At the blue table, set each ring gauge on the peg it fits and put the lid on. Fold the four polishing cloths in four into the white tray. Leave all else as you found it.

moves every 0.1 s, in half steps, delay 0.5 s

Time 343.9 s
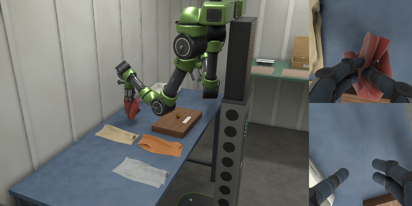C522 R574665758501600499574498433036t500473646i512526646m488526647e584659677 L458670667499600499541502591000t500510645i512498647m488498646e508650598

B504446500
B504441501
B505438501
B504435500
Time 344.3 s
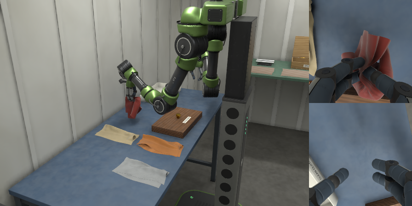C522 R577664765501600499574498433036t500473646i512526646m488526647e588659685 L460670674499600499541501591000t500510645i512498647m488498646e511650606

B505435500
B504435500
B505438500
B504442500
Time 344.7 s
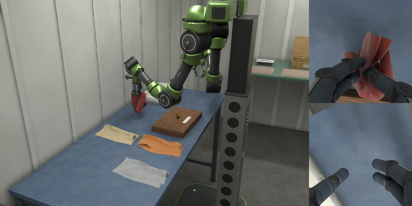C522 R585665787501600499574498433036t500473646i512526646m488526647e595659706 L469670695499600499541502591000t500510645i512498647m488498646e519650627

B504447501
B503453501
B503460500
B502469500
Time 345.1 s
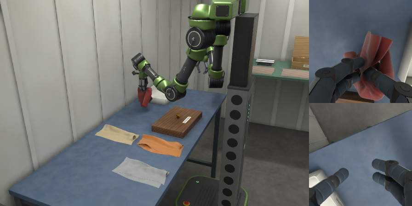C522 R594665812501600498574498433036t500473646i512526646m488526647e605659731 L478670721499600499541502591000t500510645i512498647m488498646e529650652

B502477500
B501487500
hold
hold
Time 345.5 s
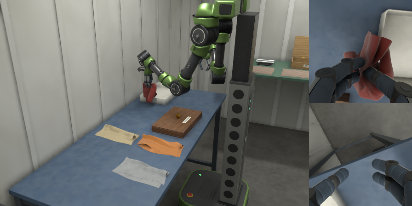C522 R602665834501600498575498433036t500473646i512526646m488526647e613659752 L486670742499600498541502591000t500510645i512498647m488498646e537650673

hold
hold
hold
hold
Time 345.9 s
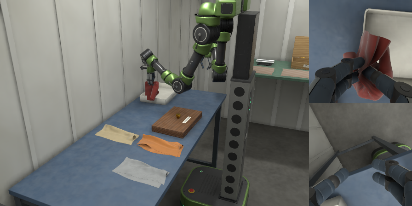C522 R606665843501600498575498433036t500473646i512526646m488526647e616659762 L490670752499600498541502591000t500510645i512498647m488498646e540650683

hold
hold
hold
L513492520
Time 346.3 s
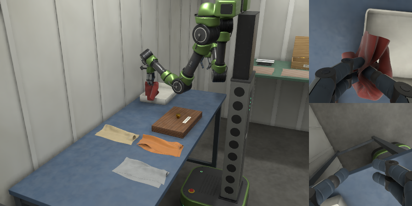C522 R605665842501600499575498433036t500473646i512526646m488526647e616659762 L489670751499600499541501591000t500510645i512498647m488498646e540650683

L528484545
L538480569
L541480577
L541486581
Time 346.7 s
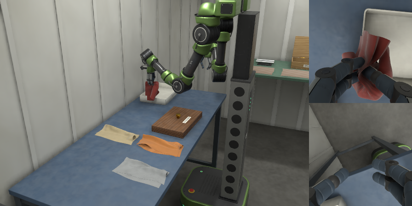C522 R606665843501600498575498433036t500473646i512526646m488526647e617659762 L490670752499600499541502591000t500510645i512498647m488498646e540650683

L541490583
L541496585
L541498587
L543502589
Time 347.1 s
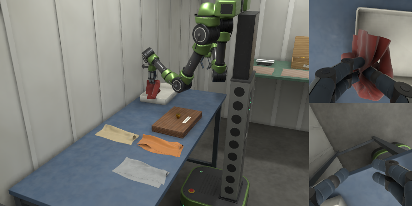C522 R605665843501600499575498433036t500473646i512526646m488526647e616659762 L493668758499600499541502591000t500510645i512498647m488498646e540649686

L541500591
L541502591
L541500589
L541502585
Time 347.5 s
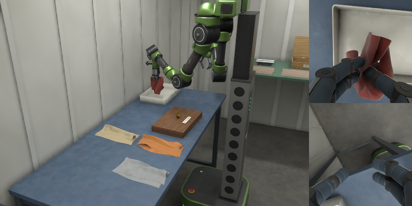C522 R606665843501600499575498433036t500473646i512526646m488526647e616659762 L500667772499600498541502591000t500510645i512498647m488498646e541646694

L539502581
L535506573
L532510565
L528514555
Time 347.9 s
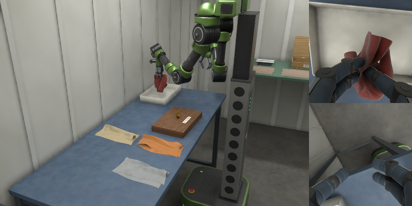C522 R606665843501600499575498433036t500473646i512526646m488526647e616659762 L507667788499600498541502591000t500510645i512498647m488498646e542641703

L524516547
L519518539504500500500
L515522529506500498500
L511526518512500496500
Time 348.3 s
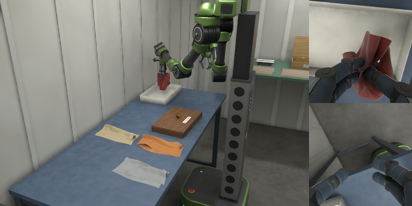C522 R606665843501600499575498433036t500473646i512526646m488526647e616659762 L514668803499600498541502591000t500510645i512498647m488498646e543635713

L504532504518500493500
L498532490520500491500
L493530482518500493500
L491526476514500496500
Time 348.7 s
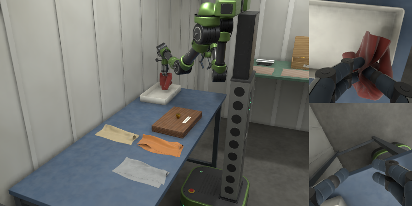C522 R606665843501600499575498433036t500473646i512526646m488526647e616659762 L518671813499600498541502591000t500510645i512498647m488498646e544630718

L491522474510500496500
L491518472
L491518470506500498500
L489518470506500498500
